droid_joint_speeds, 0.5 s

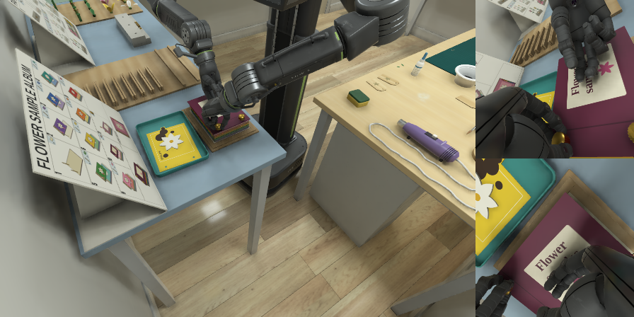R joints 61 16 -87 99 -124 49 8, 450 164 886, 23 95 -21, -5 -21 -98, 18, tips 13 24 104, 20 55 105, 6 54 105, -8 34 56, -18 33 50. L joints 87 58 -112 94 119 -38 -55, 505 226 859, 0 0 -100, -33 94 0, 8, tips 15 -28 104, 19 -50 105, 3 -48 105, -8 -33 52, -17 -33 47. Torso joints 723. Base. Camera 845 656 1368, -45 -46 -77, -72 69 1

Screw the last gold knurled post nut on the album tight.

[-0.01, 0.00, 0.00, -0.01, -0.01, -0.01, 0.00, 0.72, 0.000, 0.000, 0.000, 0.000, 0.000, 0.000, 0.000, 0.000, 0.000, 0.000, 0.000, 0.000, 0.000, 0.000, 0.000, -0.13, -0.24, 0.20, -0.42, 0.21, -0.68, -0.90, 1.00, -0.006, 0.002, 0.000, 0.001, 0.002, -0.001, 0.000, 0.000, 0.000, 0.000, 0.000, -0.004, -0.001, -0.002, -0.004, 0.005, 0.000, 0.000, 0.000]
